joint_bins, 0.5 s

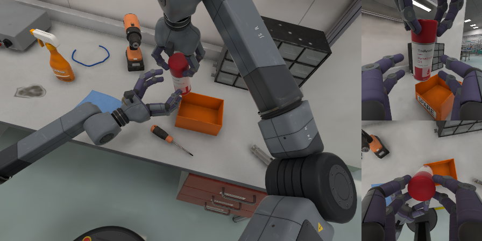R joints 83 36 -61 86 -115 102 -41, 707 -116 302, 34 -5 -94, -13 -99 1, 46, tips 23 -32 175, 22 33 175, -22 31 175, -22 -30 175. L joints 16 25 -36 102 -155 -1 -88, 694 -95 204, 77 -60 20, -61 -79 -4, 85, tips 22 52 176, 22 -52 176, -22 -53 176, -22 53 176. Torso joints 690. Camera 223 -178 707, 57 1 -82, 22 -97 14

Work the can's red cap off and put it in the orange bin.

128 128 128 128 128 128 128 53 128 128 128 128 128 128 128 128 128 128 128 128 143 123 113 106 157 102 99 143 128 128 128 128 128 128 128 128 128 128 128 128 128
